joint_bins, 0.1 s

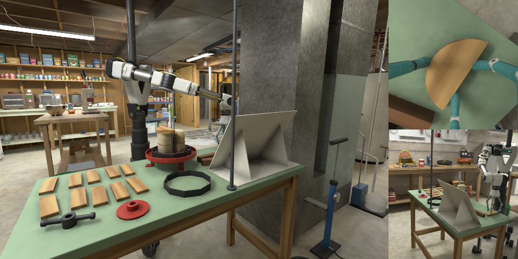R joints 78 -4 -104 30 -86 72 153, 658 80 16, 0 0 -100, 46 89 0, 68, tips 0 -45 199, 31 22 199, -31 22 199. Torso joints 384. Base. Camera 1053 -1045 342, -47 86 -18, 88 48 -1

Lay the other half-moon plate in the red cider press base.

130 131 128 133 128 129 127 71 128 128 128 128 127 128 128 127 128 128 128 128 128
